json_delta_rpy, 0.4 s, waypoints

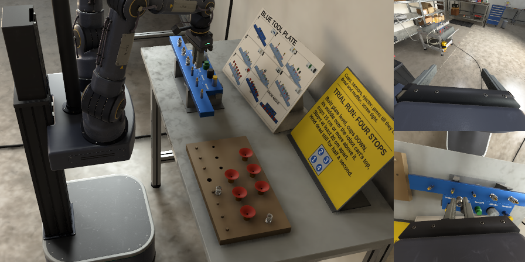R 408 -35 160, 0 -1 -100, -24 97 0, 17. L -169 475 296, -86 -32 -41, -35 94 0, 110. Base. Camera -10 -1421 1102, 23 72 -66, 97 -25 6

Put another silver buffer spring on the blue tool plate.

{"right": {"position": {"x": -3.6, "y": 48.6, "z": -10.2}, "rotation": {"roll": 0.3, "pitch": -0.1, "yaw": 0.0}, "grip": 0.11}, "left": {"position": {"x": -0.1, "y": 0.5, "z": -0.2}, "rotation": {"roll": -0.1, "pitch": 0.0, "yaw": 0.1}}}
